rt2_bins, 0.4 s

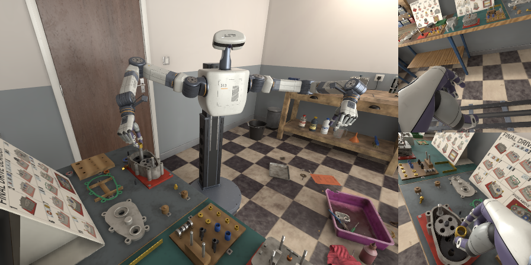R 318 -557 979, 20 34 -92, 87 -49 0, 10, tips 15 29 124, 15 62 125, 7 45 64, -10 41 58, -22 41 52. L 532 380 1025, -19 -24 -95, -77 64 -1, 41, tips 15 -8 124, 15 -85 126, 7 -44 74, -10 -40 66, -22 -39 60. Base. Camera 1119 -567 1379, -85 32 -41, 35 94 1

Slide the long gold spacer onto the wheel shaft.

0 128 128 106 128 128 128 255 128 128 128 128 128 128 128 128 128 128 128 128 128 128 128 128 128 128 128 128 128 145 128 128 128 128 128 128 128 128 128 128 128 128 128 128 128 128 128 128
